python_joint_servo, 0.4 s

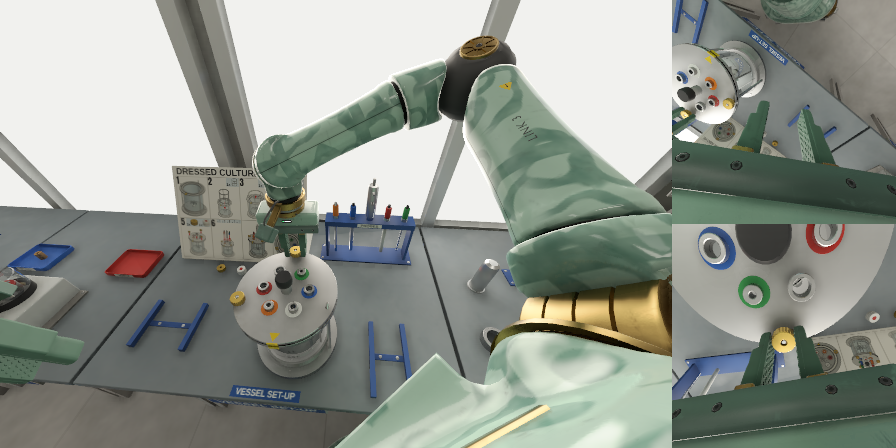R joints 121 32 -123 107 128 -79 121, 451 -156 1037, 1 0 -100, 54 84 0, 24. L joints 130 52 -105 127 -87 89 -150, 350 153 1163, -1 -25 -97, 26 93 -24, 34. Torso joints 366. Base. Head -34 42. Camera 126 -47 1410, 62 -41 -67, -55 -83 0
right.servo_j([2.120, 0.559, -2.154, 1.871, 2.241, -1.370, 2.103])
right.gripper.move(0.024)
left.servo_j([2.270, 0.911, -1.825, 2.218, -1.515, 1.550, -2.620])
left.gripper.move(0.034)
torso.move(0.366)
base.move(0.000, 0.000, 0.000)
head.move(-0.588, 0.727)

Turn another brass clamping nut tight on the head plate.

right.servo_j([2.203, 0.510, -2.263, 1.871, 2.279, -1.260, 2.618])
right.gripper.move(0.000)
left.servo_j([2.269, 0.911, -1.825, 2.218, -1.515, 1.550, -2.621])
